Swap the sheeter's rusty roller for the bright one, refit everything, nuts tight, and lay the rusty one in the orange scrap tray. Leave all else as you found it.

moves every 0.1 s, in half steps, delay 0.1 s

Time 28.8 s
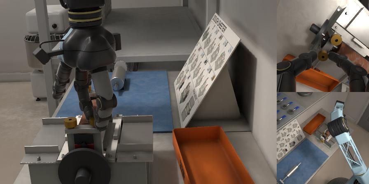C520 R474576430500600500450500587023t500475676i530625657m500522678r470624657e427459524

Rt500504500m500500499
Rt500504499i500499501m500491497r500499501
Rt500511496i500496504m500480492r500497503
Rt500517493i500492507m500470487r500494505
R500498500500498500500t500518492i500491507r500492506
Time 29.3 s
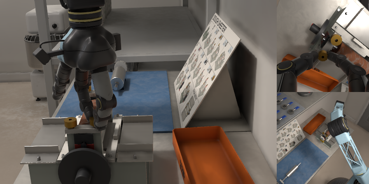C520 R474576430500600500450500586018t500478676i530623659m500519678r470623658e426459524

R500498500500470500500i500492506m500471487r500492506
R500498500499432498500i500492506r500492506
R499498498499412498500t500518493i500492505r500492505
R500498500499406498500i500492505r500492505
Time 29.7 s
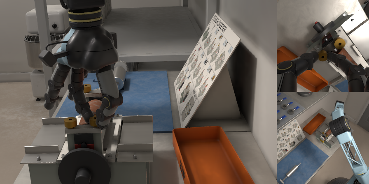C520 R474576430500600500425500566017t500479675i530613667m500519678r470614665e425458522

R500496500499406498500i500492505r500492505
R500496500499408498500i500492505r500493504
R500498500500408500500i500493504r500493504
R500496500499404498500r500493504
